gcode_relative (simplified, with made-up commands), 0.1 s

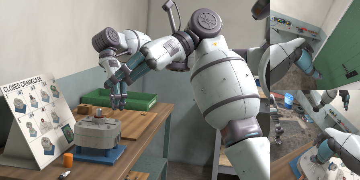R 674 54 1055, -1 1 -100, -50 86 1, 45, tips 21 25 153, 34 90 155, 9 91 154. L 532 589 1232, 79 5 -61, 9 -100 4, 68, tips 21 2 153, 21 -118 155, 9 -54 93. Base. Camera 272 1553 1380, 21 -96 -17, -97 -23 7

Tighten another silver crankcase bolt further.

T1 G91 G1 X0.1 Y-2.6 Z-0.3 A-0.1 B0.1 C4.2 S45.1
T2 G91 G1 X0.0 Y0.0 Z0.0 A0.0 B0.0 C0.0 S67.8
